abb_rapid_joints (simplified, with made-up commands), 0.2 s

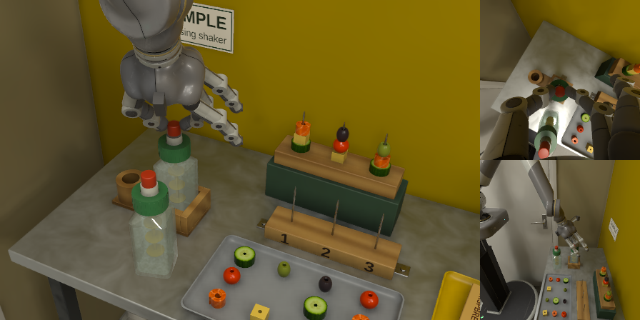R joints -21 34 -26 120 80 30 -26, 630 52 1062, 41 22 -88, 50 -87 2, 16, tips 0 -21 176, 30 99 174, 0 19 178, -30 99 174. Torso joints 938. Base. Camera 57 -377 1500, 71 38 -59, 49 -87 2
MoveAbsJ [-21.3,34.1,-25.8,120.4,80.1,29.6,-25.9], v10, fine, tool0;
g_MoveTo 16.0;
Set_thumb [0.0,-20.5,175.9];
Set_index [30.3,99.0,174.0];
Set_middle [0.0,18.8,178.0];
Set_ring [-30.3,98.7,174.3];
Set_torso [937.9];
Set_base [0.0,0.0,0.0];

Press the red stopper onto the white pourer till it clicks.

MoveAbsJ [-21.2,34.3,-25.6,120.4,80.8,29.5,-26.5], v20, fine, tool0;
g_MoveTo 1.0;
Set_thumb [0.0,-15.6,174.4];
Set_index [30.3,99.2,173.9];
Set_middle [0.0,11.4,175.7];
Set_ring [-30.3,99.1,174.2];
Set_base [-0.2,0.0,0.0];
